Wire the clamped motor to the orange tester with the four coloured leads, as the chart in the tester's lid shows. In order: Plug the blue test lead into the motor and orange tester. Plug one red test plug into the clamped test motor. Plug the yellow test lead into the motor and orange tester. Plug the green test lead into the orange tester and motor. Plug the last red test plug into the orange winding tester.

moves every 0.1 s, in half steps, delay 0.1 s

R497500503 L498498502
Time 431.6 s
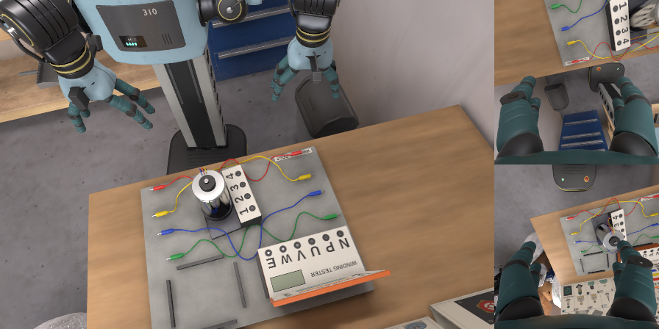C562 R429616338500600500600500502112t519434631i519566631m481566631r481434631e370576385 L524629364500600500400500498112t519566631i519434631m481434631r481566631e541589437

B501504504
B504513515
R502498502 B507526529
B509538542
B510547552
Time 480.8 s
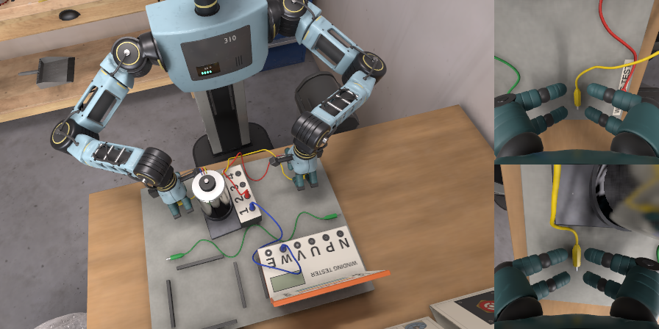C562 R440705330504600502541500409018t519482608i519516608m481516608r481484608e372668362 L525700345495600499476500597023t519520610i519480609m481480609r481519609e572663406

R512524506
R512518506
R506510509499498504500
R503504514499494506500m500501500
R495500524499488506500
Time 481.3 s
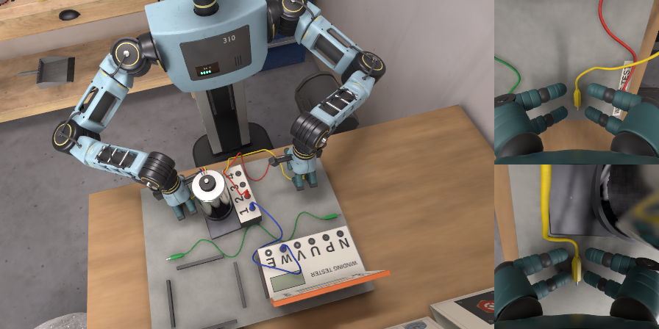C562 R442710331507600502541499409019t519482609i519517609m481517609r481483609e371670363 L525700345496600499477500597023t519520610i519480609m481480609r481519609e572663406

R491500533499482506500
R485498540499480504500
R483498541500482502500
R487498534500486500500
R491498523500490500500
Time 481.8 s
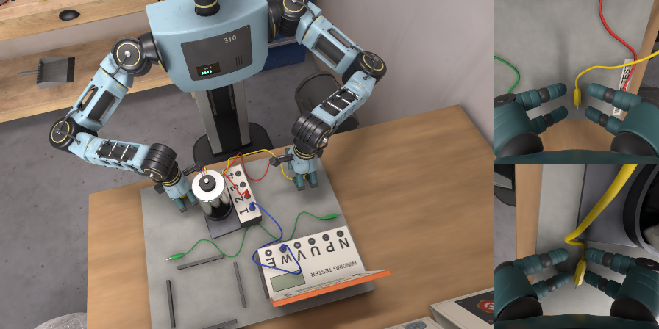C562 R440710338504600502552500415019t519482609i519518609m481518609r481483609e367668366 L525700345495600499476500597023t519520610i519480609m481480609r481519609e572663406

hold
hold
hold
hold
hold
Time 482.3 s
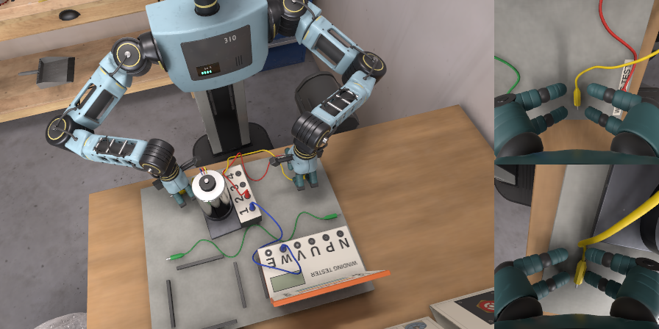C562 R439710339504600502555500417019t519482609i519518609m481518609r481483609e367668366 L525700345495600499476500597023t519520610i519480609m481480609r481519609e572663406

hold
R504500501500502500500 L502506502500498500500t500498499i500502499m500502499r500498499
R511500502500506500500 L502516502500496500500t500497498i500504498m500504498r500495498
R512502499500512500500 L505532503t500499499i500502499m500502499r500498499
R512504499500514500500 L505546503500496500500t500498499i500504498m500504498r500496498
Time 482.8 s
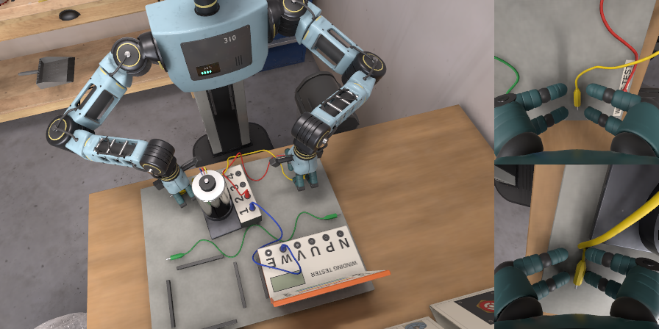C562 R440710339504600503553500415019t519482609i519518609m481518609r481483609e368669366 L525701345496600499475500597019t519518608i519483608m481483608r481517608e572664406

R510506500500514500500 L503548503t500500501i500499501m500500501r500501501
R508506500500510500500 L500542502i500499501
Rr500499501 L500532502
L502522502m500499501
Rm500501502r500499502 L502512502r500501500
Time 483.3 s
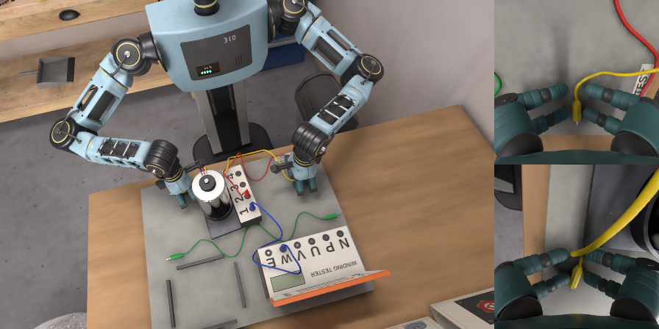C562 R441711339504600502546500411019t519482609i519518609m481517608r481483608e369670365 L526710345496600499474499597018t519518609i519483609m481483609r481517609e572667408

L500506502
R502504502502500500500
Rm500502503r500498503 Lm500499501r500501501
hold
Rt500505500i500495500m500497502r500503502 Lt500495500i500505500m500504501r500496501
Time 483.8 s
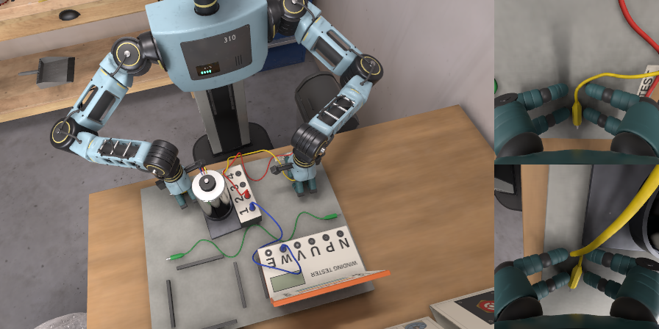C562 R441711339503600502546501411019t519482609i519518609m481516608r481483608e369670365 L526711345496600499474500597019t519518609i519483609m481483608r481517608e572667408

Rm500496501r500504501
Rt500505500m500496501 Lt500495500
Rt500505500i500495500m500495500r500505500 Lt500495500i500505500m500504501r500496501
Rt500505500i500495500m500496500 Lt500495500i500505501m500504501r500496501
Rt500505500i500495500m500501500r500500501 Lt500495500m500502501r500501501
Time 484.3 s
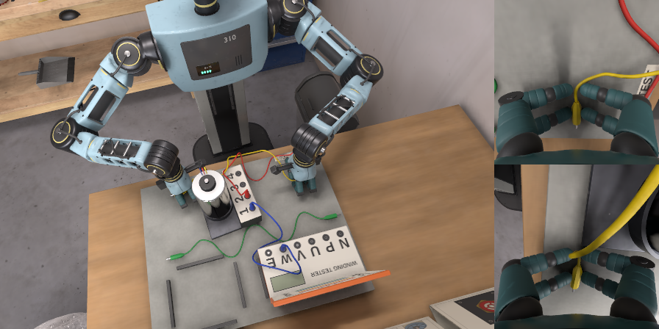C562 R441711339503600502546501411004t519490609i519511609m481512608r481486608e369670365 L526711345496600499474500597004t519510609i519489609m481487609r481513609e572667407

Rt500505500i500495500 Lt500495500i500505500m500499500
Rt500505500i500495500m500501501 Lt500495500i500505500m500499500
Ri500499500r500499501 Lt500495500i500506500
Rt500505496i500492495m500493497r500507497 Lt500494499i500506499
Rt500509491i500485487m500486490r500514490 Lt500497497i500505496m500504498r500496498
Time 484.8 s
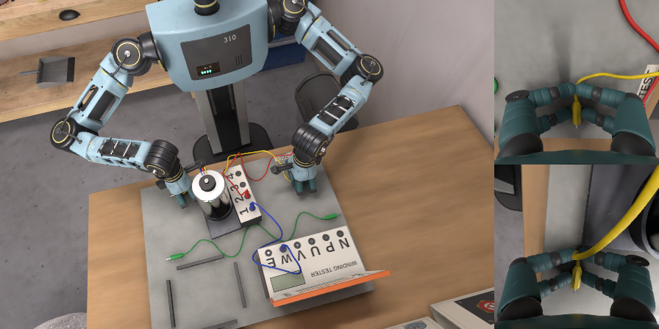C562 R441711339504600503546501411000t519494610i519509610m481513608r481487608e369670365 L526711345496600499474500597000t519505611i519492611m481486609r481514609e572667408

Rt500512488i500481482m500482485r500518485 Lt500492492i500513489m500512492r500488492
Rm500483486r500517486 Lt500488488i500519482m500518486r500482486
Ri500483485m500484487r500516487 Lt500488488i500519482m500517486r500483486
hold
Rt500510492i500485487 Lt500488489m500516487
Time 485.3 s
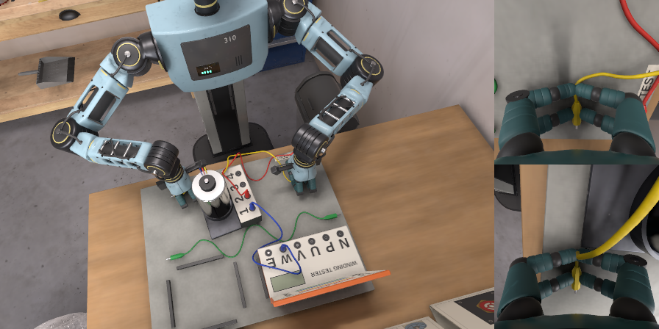C562 R441711339504600503546501411000t519495607i519506607m481510607r481489607e369670365 L526711345496600499474500597000t519505609i519493609m481489607r481511607e572667408

Lr500484487
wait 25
R499490506500502498500 L500494502
R501474512501506496500 L500484502
R504450528505514493500 L500466502497498505500
R508430545510522491500 L498450502494496510500
R516424560514532489500 L500438500491494516500
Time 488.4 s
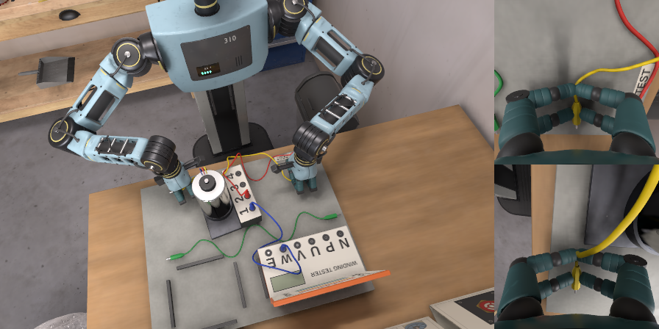C562 R442706341507600504542501409000t519495607i519506607m481510607r481489607e368669365 L526708345494600498473500596000t519505609i519493609m481489607r481511607e572667408

R522428569518538488500 L499436496488494521500
R530438571518542490500 L499442488487494523500
R536444570519544492500 L498452480485494526500
R541452564515546493500 L500464471485492526500
R546458559513546493500e523486476 L498470466485492526500
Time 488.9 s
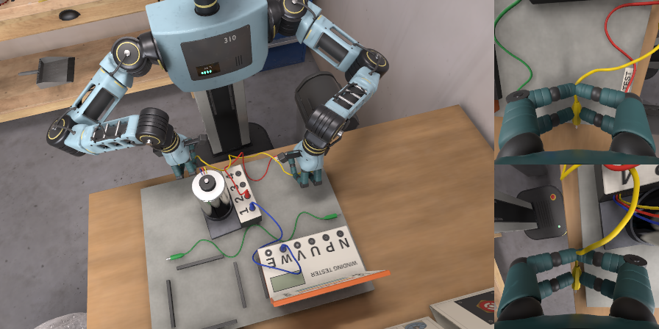C562 R447692355516598511514509401000t519495607i519506607m481510607r481489607e369667364 L525696342479597489469504595000t519505609i519493609m481489607r481511607e575665410

R553464552509546494500e528478471 L498474464485492526500e506500507
R557468544505548497500 L498476464485492526500
R563472533501548496500 L498476464485492526500
R567476524497548497500 L498476466485492526500
R571480513490546494500e565478461 L498476464483492526500
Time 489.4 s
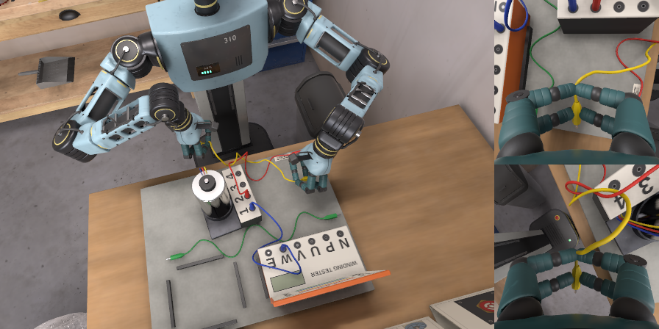C562 R459685365522597508479513403000t519495608i519506608m481510607r481489607e377664357 L524690334462590477462507592000t519505609i519493609m481489607r481511607e576665412

R572484502484544493500i500484485e563468461 L498478464483492526500
R572486492477540491500 L500480463483492526500
R570488482473538490500 L498482464485492526500
R566490473468534487500 L499482461485492524500
R560492468465530483500 L497482462485492524500
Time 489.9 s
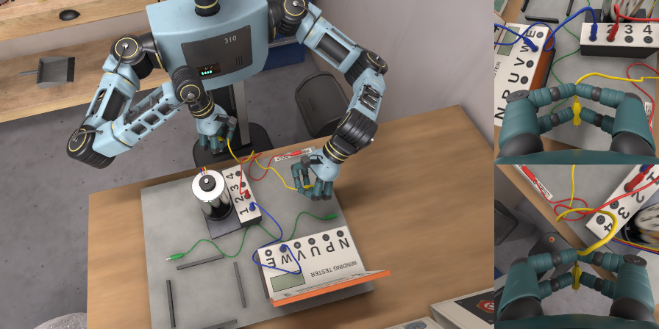C562 R476682362527595484449500414000t519495608i519506608m481510607r481489607e394659349 L524685324447577464454509589000t519505609i519493609m481490607r481511607e575669413

R553494463463526482500 L497482462485492526500
R547496463461524480500 L498484464485492526500
R543496462460522478500 L498484464485492526500
R539496463460520476500 L497484462483492524500
R532498462460518476500 L497486462483490526500
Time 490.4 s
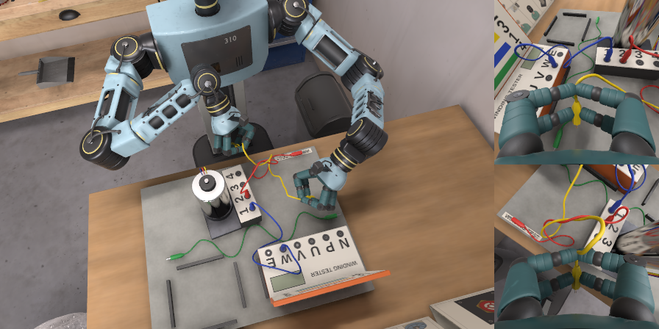C562 R487681354534582454433487427000t519495608i519506608m481510607r481489607e403658347 L524681316436561454448509585000t519505609i519493609m481490607r481511607e573672412

R527500465459518474500 L497488462483490526500
R523500466459518474500 L499490461485492526500
R519500467461518474500 L499490461485492524500
R517502467462518476500e513528505 L499494461485492524500
R514502470462518476500e515548511 L497494462485490526500
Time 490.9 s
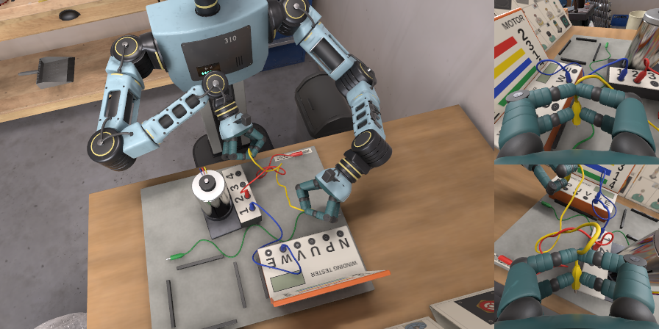C562 R493680345539559429421482442000t519495608i519506608m481510607r481489607e406660347 L523679306429543444441508581000t519505609i519493609m481490607r481511607e569677410

R510502471462520476500e519566518 L497494462485490526500
R504504474462522476500e517572523 L497494462485492526500
R501504475462526476500e520574526 L492496463485492526500
R497504478464528477500e521574530 L486502464485492526500
R496502480467530479500e526572535 L478506466485490526500
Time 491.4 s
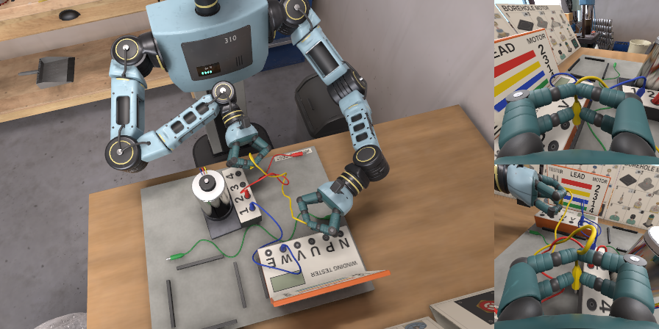C562 R495680339533531411409485461000t519495608i519506608m481511607r481489607e410675352 L522678298426522437436504577000t519505609i519493609m481490607r481511607e563682408

R492502483469534480500e527570537 L473510469485490524500
R487502487469536482500e532568544 L476512475485490524500
R483502489472540486500e535566545 L482512484487492523500
R480500494477542487500e538562549 L490510492488494519500
R479500497481544488500e543556552 L496506499492496512500
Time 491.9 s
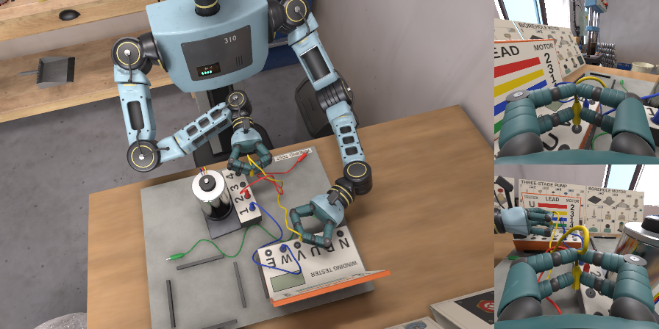C562 R492680335511508401401492489000t519495608i519506608m481511607r481489607e417689360 L519680292428503431431501572000t519505609i519493609m481490607r481511607e554688406

R475498499483546489500e543560564 L496502501495496507500
R474496502486546493500e543562574 L498500502
R472498502490544494500e540556575
R472500502493538495500e536544568
R477506499495530497500e526530552
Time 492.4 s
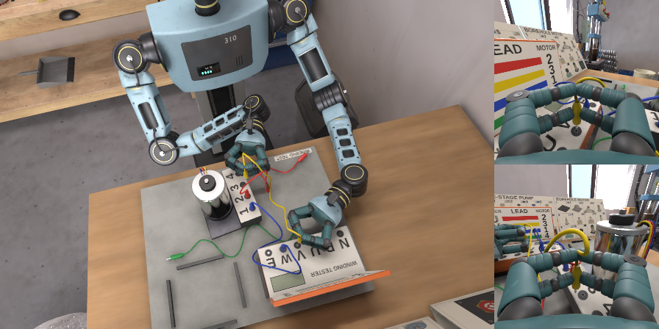C562 R486679335479500402402499521000t519495608i519506608m481511608r481489607e426700375 L518680292429499430430500571000t519505609i519493609m481490607r481511607e553689407

R483508498498520498500e516520533
R489506498e508510519
hold
R496500501498502500500
hold
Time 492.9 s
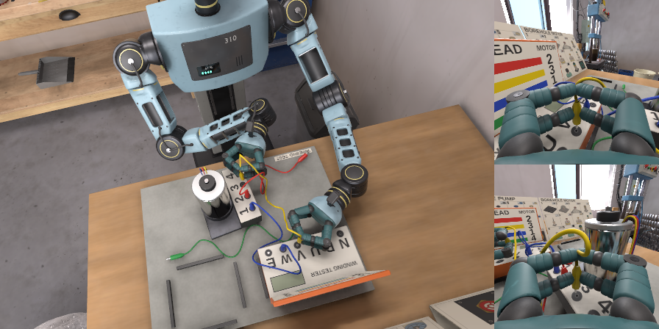C562 R484680335470499404404500530000t519495608i519506608m481511608r481489607e428703379 L518680292429499430430500571000t519505609i519493609m481490607r481511608e553690407

hold
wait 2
R496498501 L497498503
L494498501
hold
R496500501
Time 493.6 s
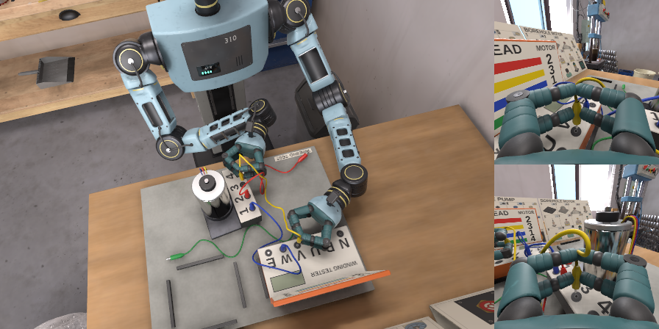C562 R484680335470499405405500530000t519495608i519506608m481511608r481489607e428703379 L518680292429499430430500571000t519505609i519493609m481490607r481511608e553690407

hold
L498498502
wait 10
Rt500511491
hold
hold
hold
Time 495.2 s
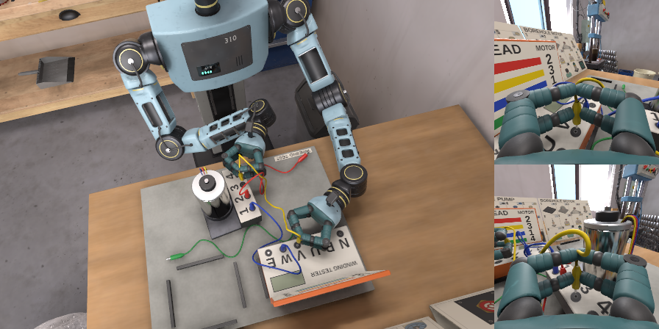C562 R484680335470499405405500530000t519495608i519506608m481511608r481489607e427703379 L518680292429499430430500571000t519505609i519493609m481490607r481511608e553690407

hold
hold
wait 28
R502506500503500505500 L500504502502502498500
R504512499505500513500e503506512 L500510500503502495500
R503516497e502510518 L498514498
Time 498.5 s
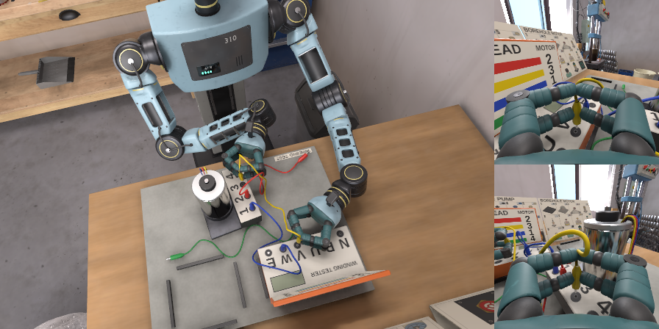C562 R484681335470499405405498530000t519495608i519506608m481511608r481489607e428703380 L518681292429500430430500571000t519505609i519493609m481490607r481511608e553689406

R499518496e497512521 L495516497
R496518493e494512520 L491518496
R494520493e494512520 L491520496
R495522495e495514522 L493522497
R498522500e497514523 L496522501
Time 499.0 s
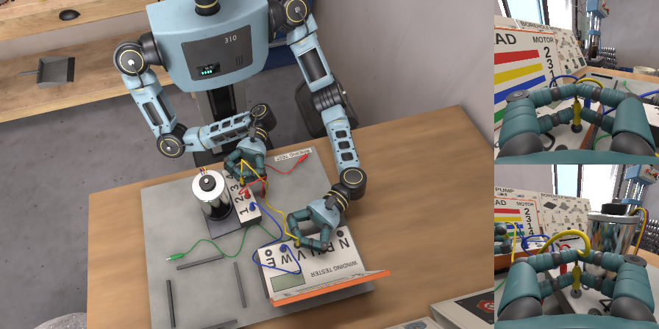C562 R484685333470499405405494530000t519495608i519506608m481511608r481489607e427706384 L517685291428501430430500572000t519505609i519493609m481490607r481511608e551689405

R498526500e497512523 L498526500
R500528498e497512523 L498530498
R498526498e497512523 L496528499
R497524497500500502500e499510521 L498528498
Re497508515
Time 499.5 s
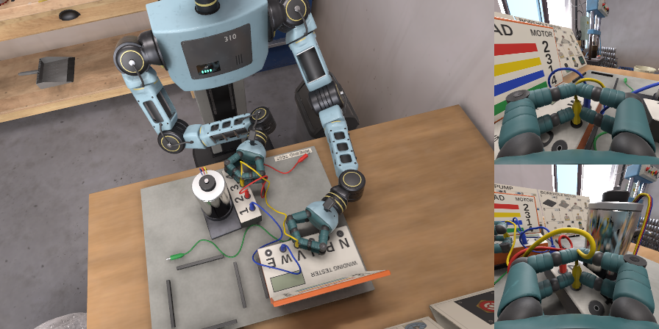C562 R484688334470499405405495530000t519495608i519506608m481511608r481489607e427708389 L517688291428501430430501572000t519505609i519493609m481490607r481511608e550689405

Ri500483484
hold
hold
R500506498500500500500 L498508498
R498498500r500516488e503504514 L498498502500500500500t500488489i500518483
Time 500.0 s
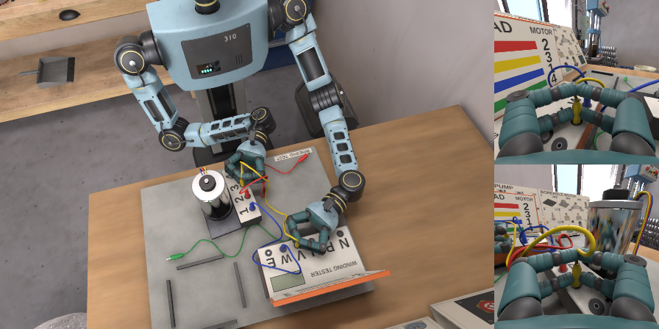C562 R484688334470499405405494530000t519495608i519507609m481510608r481489607e427709390 L517688291428501430430501572000t519505609i519493609m481490607r481511608e550689405

R498498500500500500500t500505494i500489489m500489491r500511492 L498496502t500493493i500512489m500511492r500488491
R498498500t500495499i500501497m500499498r500501499 L498498502498502500500t500504497i500500496m500501498r500498497
Rt500489501i500510500m500506501r500494502 L497498503t500510500i500491500m500494502r500505501
Rt500488502i500512501m500507501r500493502 L497498503t500512501i500488501m500493502r500506501
Rt500491502i500512502m500507501r500493502 Lt500510502i500489502m500493502r500506501
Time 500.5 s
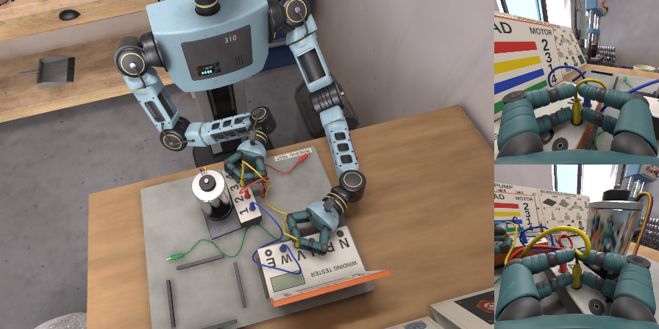C562 R484688334470499405405494530011t519486608i519513608m481515608r481485608e427709392 L517688291428501431431501572010t519513609i519487608m481486608r481515608e551690406

Rt500496501i500505501m500504501r500496501 Lt500505501i500495501
Rm500501500r500499500 Lt500501500m500499500r500501500
R499498504i500499500
R501498514502498500500m500499500r500501500e504506518 L504498507
R507496529504494501500e506510538 L509496512
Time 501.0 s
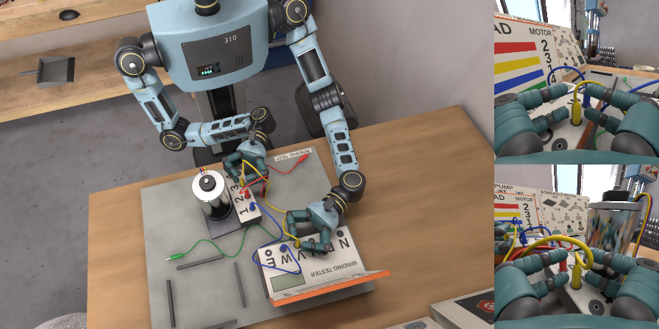C562 R484688334470499404405494530020t519482609i519518609m481518609r481482609e427709392 L518687291428501431431501572020t519518609i519482609m481482609r481518609e551690406

R511490547511486504500e503516557 L522494524
R511482557516478509500e496516562 L532492534500498500500
R510472553521470512500e489514550 L543494544504494499500
R507462539522464516500t500498500i500502500m500502500r500498500 L550496548511488495500
R505454523520462516500 L557504553519480492500
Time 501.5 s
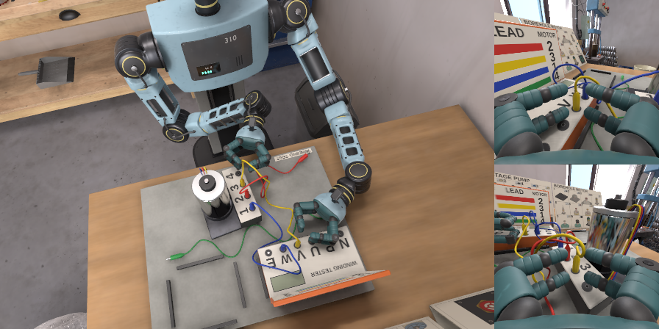C562 R487684344487510401402485512020t519482609i519518609m481518609r481482609e426712403 L525686298430504429428500570020t519518609i519482609m481482609r481518609e557693414

R505446511517462519500t500499500 L557510555524474490500e577490579
R504442501515462519500 L555520553528470489500
R505440493513460522500 L550526548528468489500
R504438483511460522500 L538540530528468489500
R502438473509458523500 L523550513528470489500
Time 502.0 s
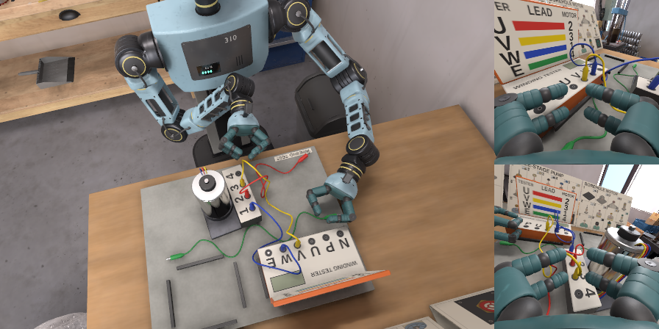C562 R489672344513522403406471480023t519481609i519520609m481519609r481481609e426712402 L537692309448524418415494552020t519518609i519482609m481482609r481518609e573688429

R500438463509458521500e519486459 L512552499523476491500
R499440457507458521500e522482452 L505548493517484494500
R495442452507458521500e527476447 L501538494509490496500
R494444446509458521500e530470444 L500528498
R490450439510458518500e532464442 L498518500
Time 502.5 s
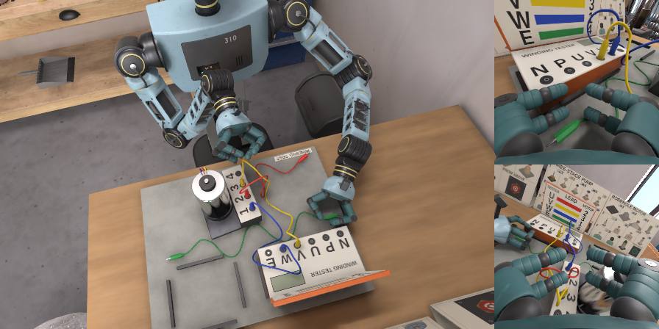C562 R490660334538533413423459451023t519481609i519520609m481519609r481481609e432708392 L539702308460536416409492540020t519518609i519482609m481482609r481518609e574687430

R485454434512458518500e531458436 L498510502500500500500
R479462427514458517500 L495506507
R475468424516458517500e510448418 L495502513
R470476423520460516500e492442412 L491500525
R462484422524462515500e484438413 L490498535
